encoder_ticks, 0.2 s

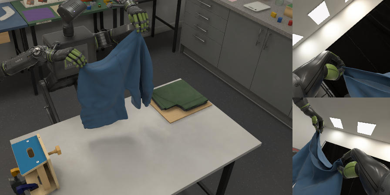R joints 106 62 -71 118 58 -32 56, 502 -122 490, 64 56 -52, 47 24 85, 0, tips 17 45 122, 22 60 126, 4 57 125, -12 53 122, -27 55 109. L joints 124 34 -64 81 62 -76 37, 557 153 619, 67 -11 -74, -72 14 -67, 0, tips 16 -48 121, 23 -59 126, 4 -54 124, -12 -51 122, -27 -53 109. Torso joints 319. Base. Camera 1728 -629 1315, -64 46 -62, 56 83 5
3256,2756,1242,3388,2709,1689,2680,0,17,45,122,22,60,126,4,57,125,-12,53,122,-27,55,109,3462,2435,1323,2973,2759,1184,2468,0,16,-48,121,23,-59,126,4,-54,124,-12,-51,122,-27,-53,109,319,0,0,2048

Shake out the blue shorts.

3337,2743,1210,3287,2989,1679,2435,0,19,68,110,20,41,119,4,50,122,-12,52,122,-27,54,109,3453,2453,1335,2990,2782,1187,2451,0,19,-68,110,20,-40,118,4,-50,121,-12,-51,122,-27,-53,109,319,0,0,2048
